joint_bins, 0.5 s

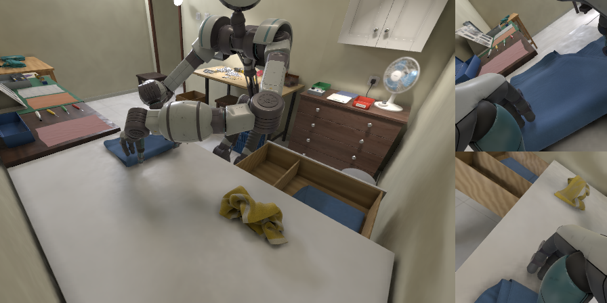R joints 60 31 -44 113 67 -86 -32, 570 -22 198, -1 -10 -99, 1 99 -10, 58, tips 21 19 153, 30 97 155, 6 97 155. L joints 93 30 -79 80 102 -55 -52, 763 -21 202, 1 -9 -100, 0 100 -9, 58, tips 21 -19 153, 30 -97 155, 6 -97 154. Torso joints 450. Base. Camera 1079 752 736, -65 -52 -55, -65 76 5

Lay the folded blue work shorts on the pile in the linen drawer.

124 128 126 124 125 133 124 124 128 128 128 128 128 128 128 128 128 123 126 129 124 127 130 123 124 128 128 128 128 128 128 128 128 128 128 128 128 128
